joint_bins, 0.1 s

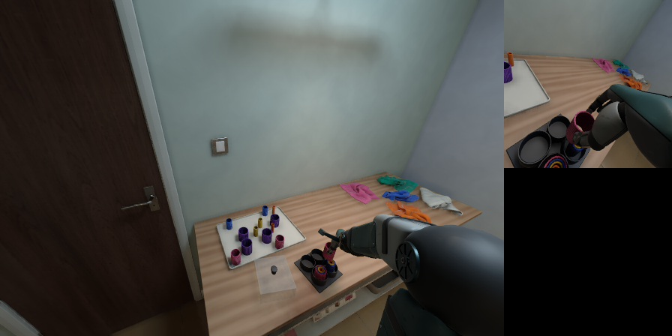R joints 19 9 130 0 25, 527 -131 926, 19 21 -96, 78 -63 2, 24, tips 15 20 124, 15 73 125, 6 45 63. Torso joints 547. Base. Camera 31 177 1530, 90 4 -44, 4 -100 0

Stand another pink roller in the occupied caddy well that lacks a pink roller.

130 127 129 128 129 25 128 128 128 128 128 128 128 128 128 128 128 128 128
